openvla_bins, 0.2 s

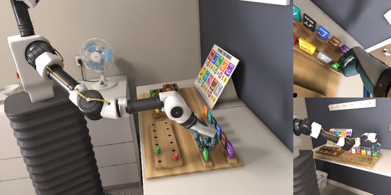R 227 193 998, 12 91 39, 99 -14 1, 5, tips 15 34 124, 24 54 126, 6 54 126, -10 40 66, -21 39 60. Base. Camera 1574, -12 -91 -39

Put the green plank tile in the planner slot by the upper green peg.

126 116 123 128 128 128 0 128 132 127 127 128 127 128 127 127 128 128 127 128 128 127 128 128 128
